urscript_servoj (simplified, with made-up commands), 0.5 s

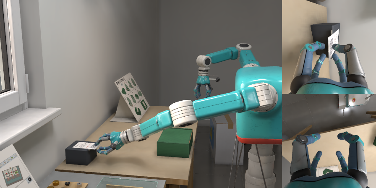R joints 96 106 -90 131 104 -81 7, 325 -400 943, 0 0 -100, 82 58 0, 62, tips 0 -38 123, 37 0 123, 0 38 123, -38 0 123. L joints 77 43 -96 68 3 -38 -26, 745 267 829, 93 2 -37, 25 70 67, 28, tips 0 21 123, 23 0 123, 0 -21 123, -21 0 124. Torso joints 366. Base. Camera 157 1715 1410, 25 -94 -21, -97 -25 -1
right: servoj([1.6842, 1.8470, -1.5737, 2.2894, 1.8229, -1.4053, 0.1298])
right: rq_move(130)
right: set_thumb([0.000, -0.038, 0.123])
right: set_index([0.037, 0.000, 0.123])
right: set_middle([0.000, 0.038, 0.123])
right: set_ring([-0.038, 0.000, 0.123])
left: servoj([1.3384, 0.7538, -1.6691, 1.1948, 0.0534, -0.6607, -0.4619])
left: rq_move(198)
left: set_thumb([0.000, 0.021, 0.123])
left: set_index([0.023, 0.000, 0.123])
left: set_middle([0.000, -0.021, 0.123])
left: set_ring([-0.021, 0.000, 0.124])
set_torso([0.366])
set_base([0.000, 0.000, 0.0000])

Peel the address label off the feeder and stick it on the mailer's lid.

right: set_index([0.038, 0.000, 0.123])
left: servoj([1.3329, 0.7389, -1.6617, 1.1615, 0.0407, -0.6429, -0.4545])
left: rq_move(236)
left: set_thumb([0.000, 0.011, 0.123])
left: set_index([0.013, 0.000, 0.124])
left: set_middle([0.000, -0.011, 0.124])
left: set_ring([-0.010, 0.000, 0.124])
